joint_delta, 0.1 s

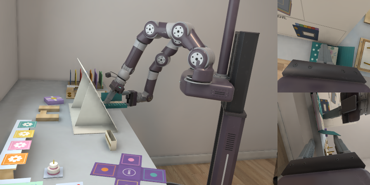R joints 4 65 69 36 -54 -84 97, 516 -43 830, 65 76 -1, 1 1 100, 64. L joints -22 45 34 75 -72 25 -58, 546 89 852, 41 27 -87, 56 -83 0, 0. Torso joints 742. Base. Camera 79 1408 1278, 21 -95 -25, -97 -24 9

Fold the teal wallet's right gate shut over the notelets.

R465457534530534488479501 L501503500498500499499500 B500500500
